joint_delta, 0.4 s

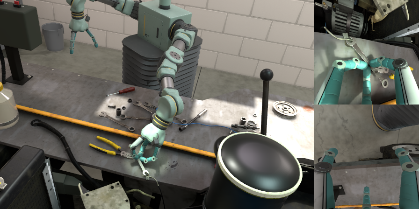R joints 113 25 -96 90 -107 115 117, 507 -106 122, 0 0 -100, 0 100 0, 142, tips 0 -82 147, 71 41 147, -71 41 147. L joints 94 28 109 27 78 77 -98, 675 620 -3, 56 0 -83, 80 -26 54, 4, tips 0 16 134, 6 -4 132, -7 -3 132. Torso joints 175. Camera 1146 1161 796, -56 -57 -60, -75 65 9

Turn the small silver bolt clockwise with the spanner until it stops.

L502498500509498507494496t500496497i496502497m503501498
